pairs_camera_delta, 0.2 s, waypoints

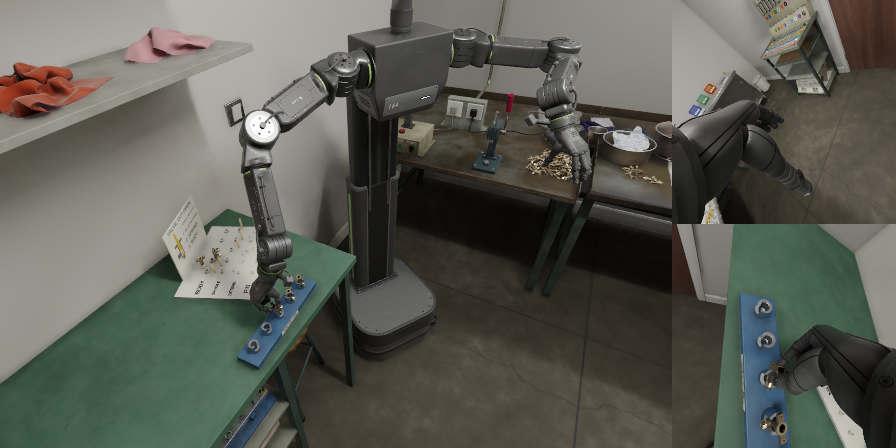R -171 227 1008, 33 65 69, -87 49 -4, 4, tips 13 27 104, 14 50 105, 5 37 57, -8 34 51, -18 34 46. L 611 -142 1000, 6 77 64, -44 -55 71, 81, tips 13 10 103, 18 -89 104, 3 -90 105, -11 -90 102, -24 -88 86. Base. Camera 880, -6 -77 -64

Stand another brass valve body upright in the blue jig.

R: position x=-1 y=-11 z=-9 grip=-4 thumb thumb_x=+0 thumb_y=+6 thumb_z=-2 index index_x=+1 index_y=-5 index_z=-2 middle middle_x=+0 middle_y=+0 middle_z=+0 ring ring_x=+0 ring_y=+0 ring_z=+0 little little_x=+1 little_y=-1 little_z=+0 | L: position x=+0 y=+0 z=+0 rotation rx=+0.1 ry=+0.0 rz=+0.0 | base forward=+0 left=+0 turn_left=+0.0
